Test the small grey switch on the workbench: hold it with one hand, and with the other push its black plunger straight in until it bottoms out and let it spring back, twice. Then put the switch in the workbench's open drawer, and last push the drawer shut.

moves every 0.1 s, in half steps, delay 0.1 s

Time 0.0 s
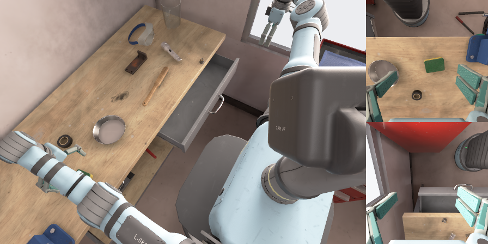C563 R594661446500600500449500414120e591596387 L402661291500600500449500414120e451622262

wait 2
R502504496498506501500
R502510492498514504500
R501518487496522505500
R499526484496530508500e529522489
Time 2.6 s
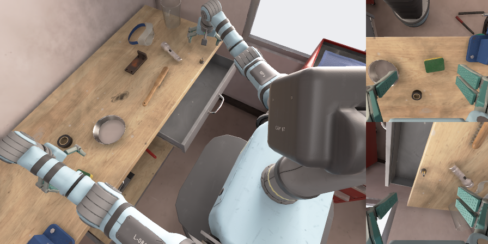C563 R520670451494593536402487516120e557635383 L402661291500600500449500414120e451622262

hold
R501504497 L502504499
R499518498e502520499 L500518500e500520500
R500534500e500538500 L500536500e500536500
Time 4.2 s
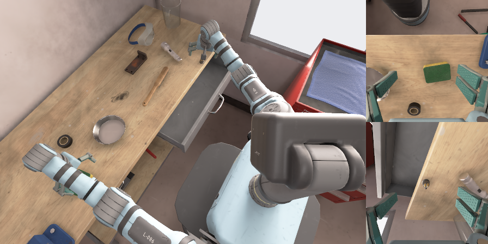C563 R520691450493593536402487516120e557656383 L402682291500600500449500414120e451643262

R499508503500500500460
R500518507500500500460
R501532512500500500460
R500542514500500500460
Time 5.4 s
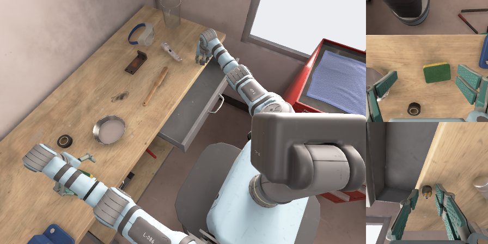C563 R520705456493593536402487516038e552656382 L402682291500600500449500414120e451643262

hold
R500500500500500500462
hold
hold
hold
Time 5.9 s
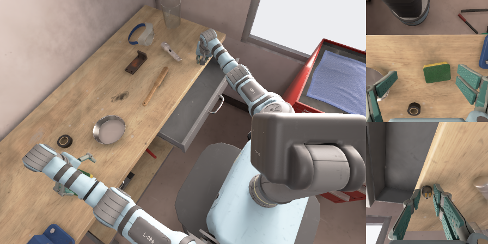C563 R520705456493593536402487516020e552656382 L402682291500600500449500414120e451643262

R499498498
R501490497
R504478495
R505458487
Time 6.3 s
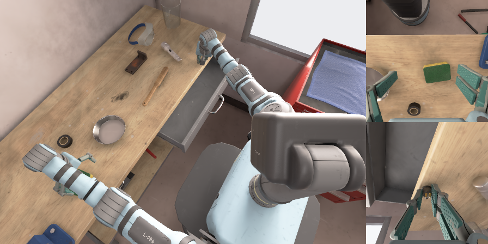C563 R520704456493593536402487516019e553656383 L402682291500600500449500414120e451643262

R508444480
R510448479
R509464484
R504480492
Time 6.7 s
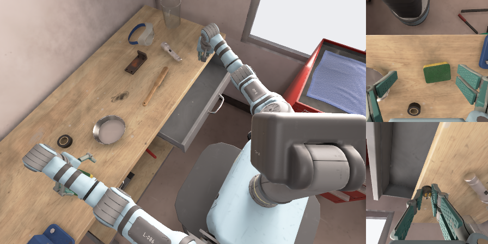C563 R521695452493593537402487515019e557657383 L402682291500600500449500414120e451643262

hold
R500500500
hold
L503500501500500500460
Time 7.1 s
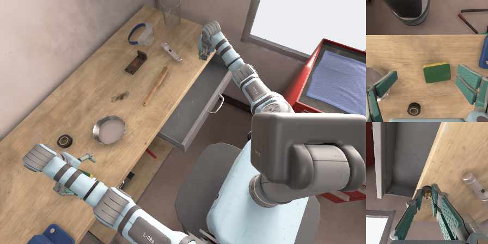C563 R522692451493593536402487516019e558656383 L402682291500600500449500414120e451643262

R496498491501494502500 L506502505503506498460
R491496477504486502500 L513506515507514495460
R483492458505472504500 L525512529510526490460
R473490441503458505500 L536516541514538488460
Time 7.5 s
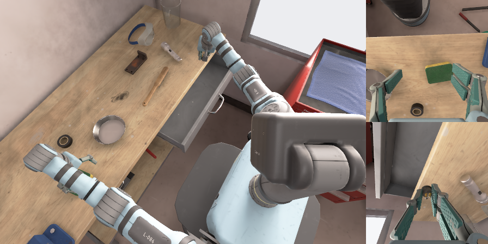C563 R521692449491592537402486511019e561658383 L403683293501600502445502416096e452644263

R469490427505450507500 L545518547518546487460
R467490421505446507500 L549516549522548487460
R465492415505442507500 L551514552524548486460
R465492415505444507500 L553512551524548486473
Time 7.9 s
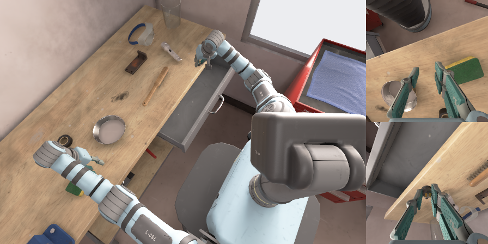C563 R514689433474589537405483473019e576661381 L413686304514598513421519442017e454646265

R463494411506444508500 L554512550527548486500
R463494411504444509500 L554508550530546487500
R464496410506442508500 L556506549531546486500
R464496410507444510500 L556502546532546487500
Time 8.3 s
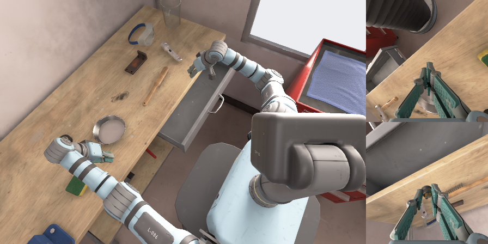C563 R507688417458586529421482441019e583660380 L423689313528593522410534472000e456647267

R463496409508444511500 L558500545534544489500
R464498410508444511500 L559496542535542490500
R466498409508444511500 L560494541536542489500
R467498406508444511500 L560492541539540490500
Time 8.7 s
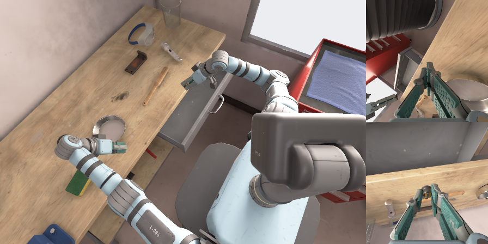C563 R498688396442581514456483412019e588661377 L437689324546583532411543516000e459649270

R466500409508444511500 L559488539539538490500
R468502408509444513500 L558484538542538490500
R468500408510444515500 L560482537544536489500
R469500410509446516500 L557482533544532489500
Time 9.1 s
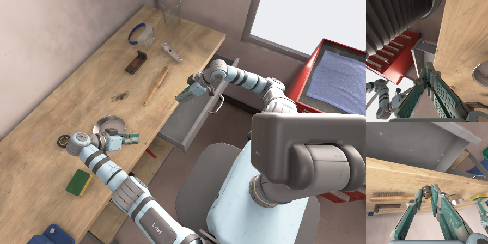C563 R492688380435576498489487401019e585668374 L448687331560571538422541548000e460650271

R469502410509446516500 L556482532542528490500
R471502413509448516500 L552486529539524493500
R472502415510450515500 L548496527528518495500
R475502422510454515500 L543508524515510497500
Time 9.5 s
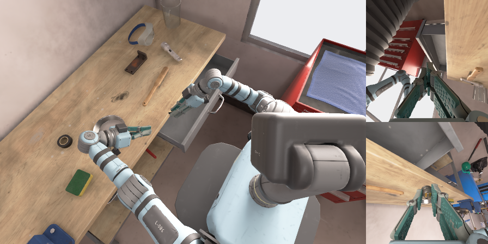C563 R486689362432569477528496404019e577679366 L460683338573554542437527573000e463652274

R482502442506464513500 L531512517506504498500
R489500464503476508500 L520510511
R496498483 L508504504
L503500501
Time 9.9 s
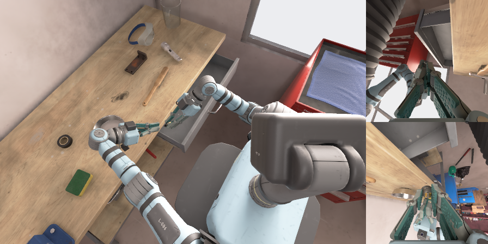C563 R482689349434565463552504415019e568686358 L467685342575550542441522578000e467655276

hold
hold
L504504502
L508506504
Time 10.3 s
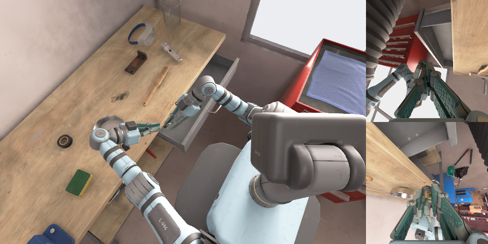C563 R482689349434565463552504415019e567686358 L467685342575550542441522578000e467655276

L512508506
L514510510501500497500
L516512509
L513510508500500500500
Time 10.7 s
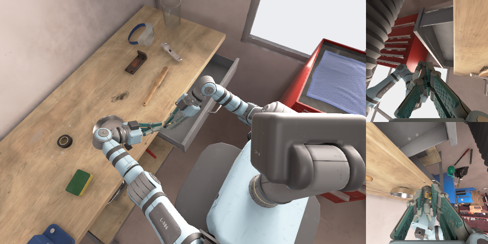C563 R482689349434565463552504415019e567686358 L470687343576550542442523578000e469655276

L512510506
L512508506
L511506505
L511504505
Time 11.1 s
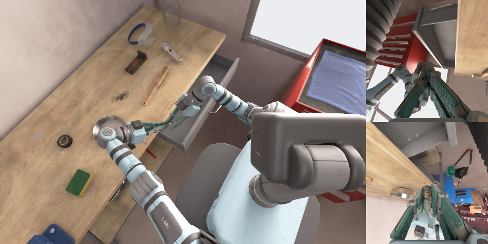C563 R482689349434566463552504415019e568686358 L472689345576550542442523578000e470657277

hold
hold
hold
L500500500
L495496496
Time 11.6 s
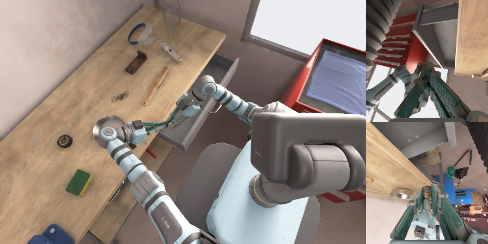C563 R482689349435566463552504415019e568686358 L473689345576550542441523578000e471657277

L491492494
L488490494
L491492494
L494496495
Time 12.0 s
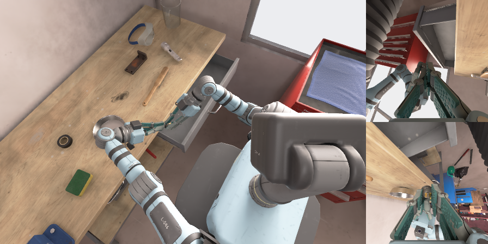C563 R482689349434565463552504415019e567686358 L471688344576550542442523578000e469656277

L499500498
L501502502
L508504504
L512506506
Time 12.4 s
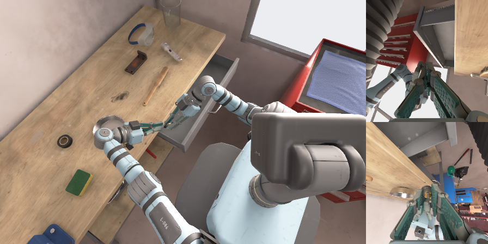C563 R482689349434565463552504415019e567686358 L470688344576550542442523578000e469656277

L512508506
L512506506
L511506505
hold
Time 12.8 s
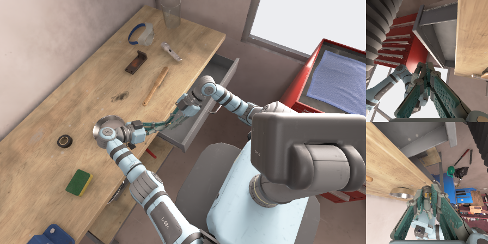C563 R482689349434566463552504415019e568686358 L472689345576550542442523578000e470656277

hold
hold
L503500501
L499498498
L491494494
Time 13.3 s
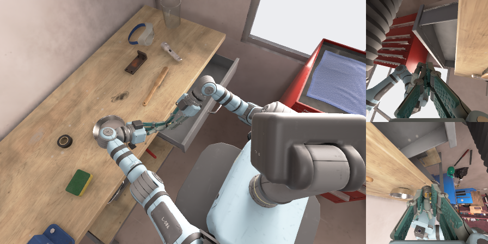C563 R482689349434566463552504415019e568686358 L472689345576550542442523578000e470656277

R499500498 L482488488
R502506503502496499500 L469480480
R507516510502492496500 L458476471500500500540
R513536522506486491500 L451476461502500499540
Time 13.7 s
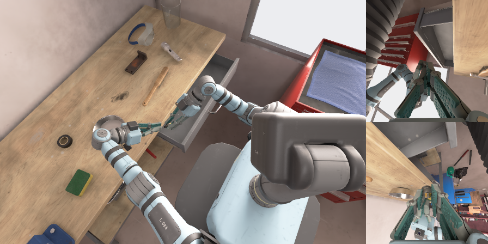C563 R482691350436566461555504416019e568685358 L466685341576550542442523578000e466654275

R520556535511478485500 L448480453501500497540
R528574547516472481500 L446484447501502497540
R529582553520468479500 L449486448501502497540
R531586552520468476500 L461488459501502497540
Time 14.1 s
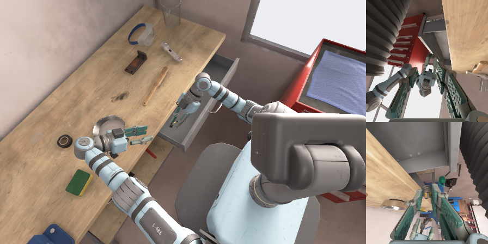C563 R487705358452576456570504429019e565684360 L455681331577548543442523578062e458649270

R530586550520468476500 L475492471501500497540
R523586540521474478500 L490496485500500500540
R518588533522478480500 L498500494500500500529
R514588524522482480500 L502500499
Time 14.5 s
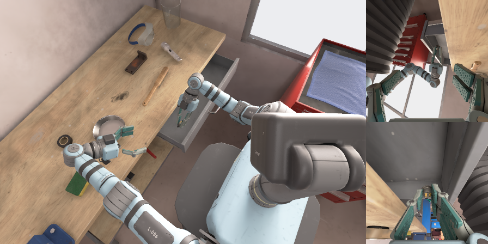C563 R492721366471586458583500444019e559685359 L451680327577547543442523578119e456646267

R509582516523486481500
R505572511520490486500
R505558507515492490500
R502542503
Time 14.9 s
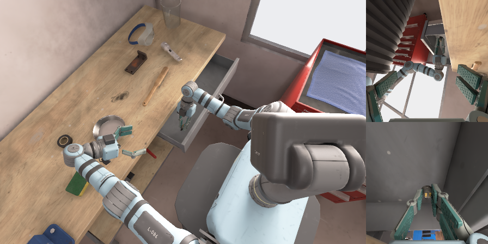C563 R494738370485593466588497452019e551686354 L451681327577547543442523578120e456646267

R501530502
R499518503
R498510501
hold
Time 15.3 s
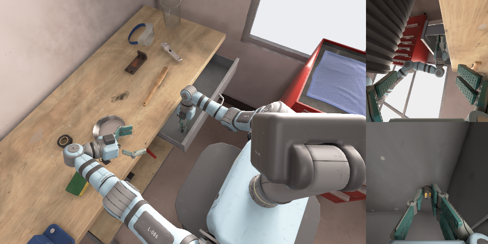C563 R494743370487594468588496453019e549687352 L452680327577547543442523578120e456646268

R500504500
hold
hold
hold
R500504500501500502521
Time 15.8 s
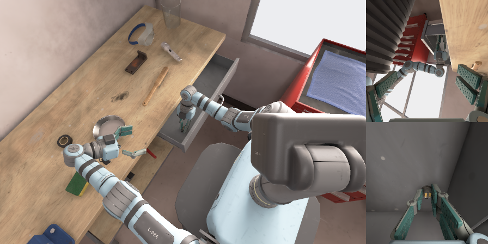C563 R494744370487594468588496453019e549687352 L452680327577547543442523578120e456646268

hold
hold
hold
R500500500
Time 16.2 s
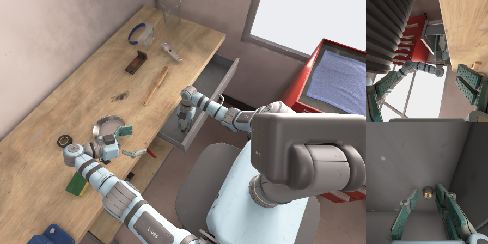C563 R494744370487594468588497453040e550687352 L451680327577547543442523578120e456646268

R500490500
R500478500
R502454499501500502500
R502432499503500505500
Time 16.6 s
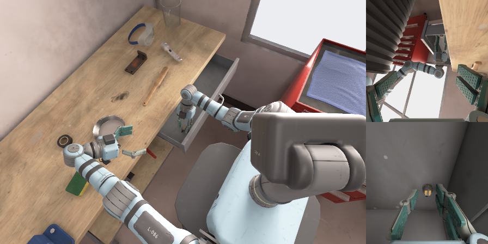C563 R494739370486594469588498453040e551687352 L451681327577547543442523578120e456646268

R503412498507500510500
R507402495509500516500
R513404491508498519500
R524416486508498519460
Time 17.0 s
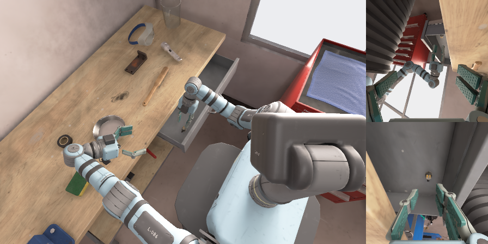C563 R495722370478594476588509453040e556687355 L452680327577547543443523578120e456646268

R543440475507500517500
R563468464506500515500
R580492454504498512500
R587510449501498509500
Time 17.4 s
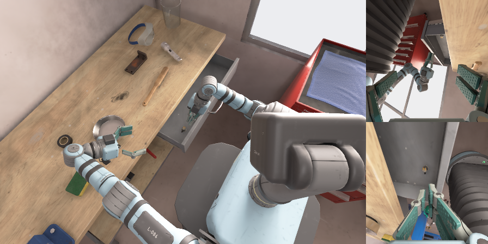C563 R508711363465592484586524454000e582682360 L451680327578547543443524578120e455646268

R578528451500498507500
R560542461501498509500
R537556477502498510500
R518562490504498509500
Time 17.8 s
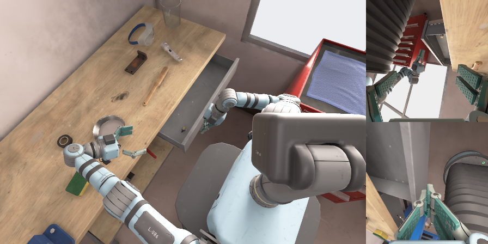C563 R520719354459590486584531456000e604673358 L452680327577547543443523578120e456646268

R495550503505500511500
R479534512506500513500
R468522520508502511500
R460514523509502513500
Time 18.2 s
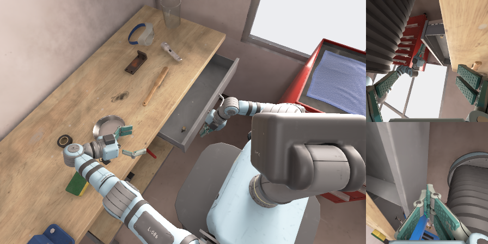C563 R518727356452587489582539457000e605677352 L452680327577547543442523578120e456646268

R454514525510502515500
R446518530511500519500
R429524542513500522500
R416532551514502524500
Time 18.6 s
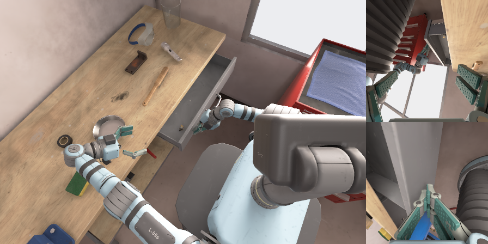C563 R507731362440580496575554461000e597685345 L452680326577547543442523578120e456646268

R407536555515502526500 L493504505
R408536554515502526500
R412534552515502526500
R413532551515502526500
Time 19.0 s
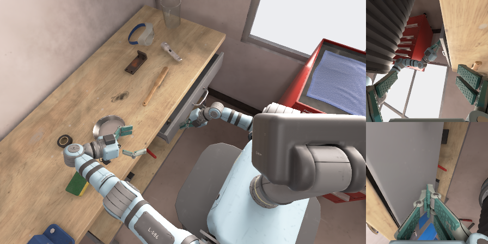C563 R488739373426567505562571467000e582692340 L452680327577547543442523578120e456646268

R423528546514502524500
R433524540513502522500
R447516532509502520500
R463510523507504517500
